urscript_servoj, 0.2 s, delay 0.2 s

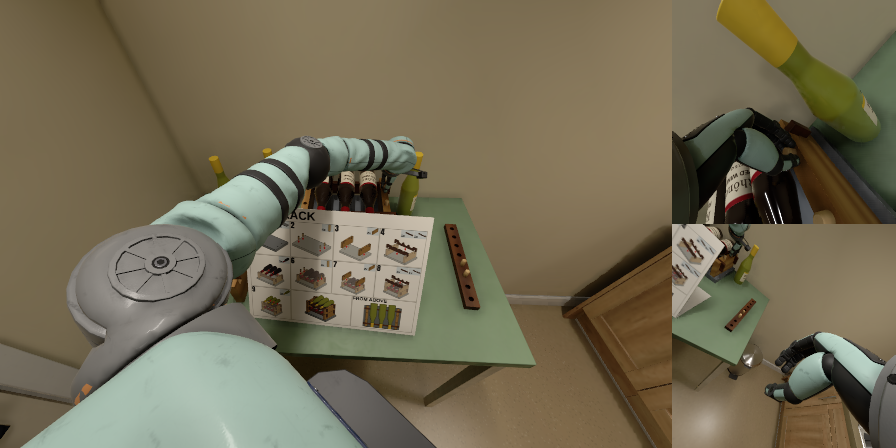R joints 47 104 -26 140 110 -70 59, 344 -257 352, 0 0 -100, 92 38 0, 26, tips 12 20 105, 20 59 105, 6 59 105. L joints 74 42 -86 45 78 -69 89, 652 369 121, -7 7 -100, -78 -63 1, 9, tips 13 -28 105, 19 -48 105, 5 -50 106. Torso joints 368. Base. Head 42 46. Camera 65 53 640, 50 46 -73, 67 -75 -2
servoj([0.8131, 1.8136, -0.4623, 2.4518, 1.9171, -1.2196, 1.0249]) # right
rq_move(173) # right
set_thumb([0.012, 0.020, 0.105]) # right
set_index([0.020, 0.059, 0.105]) # right
set_middle([0.006, 0.059, 0.105]) # right
servoj([1.2857, 0.7304, -1.4944, 0.7802, 1.3658, -1.2016, 1.5561]) # left
rq_move(227) # left
set_thumb([0.013, -0.028, 0.105]) # left
set_index([0.019, -0.048, 0.105]) # left
set_middle([0.005, -0.050, 0.106]) # left
set_torso([0.368])
set_base([0.000, 0.000, 0.0000])
set_head([0.7279, 0.7996])

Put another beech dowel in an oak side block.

servoj([0.8117, 1.8185, -0.4610, 2.4540, 1.9179, -1.2150, 1.0235]) # right
rq_move(172) # right
set_thumb([0.013, 0.020, 0.105]) # right
set_middle([0.005, 0.059, 0.105]) # right
servoj([1.3222, 0.7901, -1.4696, 0.9021, 1.4084, -1.2864, 1.5976]) # left
rq_move(172) # left
set_thumb([0.013, -0.021, 0.105]) # left
set_index([0.019, -0.059, 0.105]) # left
set_middle([0.005, -0.059, 0.105]) # left
set_base([0.000, 0.000, -0.0004])
set_head([0.7268, 0.7996])
